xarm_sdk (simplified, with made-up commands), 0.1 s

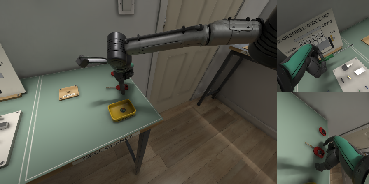R 584 -62 881, -1 -13 -99, 99 -10 0, 51, tips 16 0 122, 15 89 124, 6 43 74, -10 40 66, -22 39 60. L 501 441 970, 4 -29 -96, -98 -17 1, 2, tips 18 -33 107, 19 -57 108, 7 -44 68, -10 -41 61, -20 -38 55. Base. Head -14 27. Camera 204 -22 1186, 71 -21 -67, -23 -97 6
right.set_servo_cartesian([584.3, -61.7, 881.2, 179.8, 7.7, 84.0])
right.set_gripper_position(455)
right.move_thumb(16.0, -0.3, 122.5)
right.move_index(15.0, 88.7, 123.7)
right.move_middle(6.5, 43.4, 73.8)
right.move_ring(-9.9, 40.4, 65.5)
right.move_little(-21.7, 39.5, 59.8)
left.set_servo_cartesian([501.4, 441.3, 970.5, 179.5, -16.8, -79.8])
left.set_gripper_position(19)
left.move_thumb(18.2, -33.4, 106.5)
left.move_index(18.9, -57.3, 108.3)
left.move_middle(6.6, -43.8, 68.4)
left.move_ring(-10.0, -41.2, 60.6)
left.move_little(-20.3, -37.8, 54.9)
base.move(0.0, 0.0, 0.0)
head.move(-13.8, 27.4)

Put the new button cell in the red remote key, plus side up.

right.set_servo_cartesian([583.4, -61.7, 890.6, 180.7, 8.4, 90.6])
right.set_gripper_position(419)
right.move_thumb(15.3, 3.0, 122.8)
right.move_index(14.9, 88.9, 123.6)
right.move_middle(6.5, 43.8, 73.5)
right.move_ring(-9.9, 40.1, 65.8)
right.move_little(-21.2, 39.5, 59.1)
left.set_servo_cartesian([500.8, 441.5, 970.8, 179.5, -16.8, -79.8])
left.set_gripper_position(0)
left.move_thumb(18.8, -42.0, 101.7)
left.move_index(20.3, -48.4, 103.1)
left.move_middle(6.6, -43.7, 69.2)
left.move_ring(-9.6, -41.6, 60.6)
left.move_little(-19.7, -37.7, 54.8)
base.move(0.0, 0.1, 0.0)
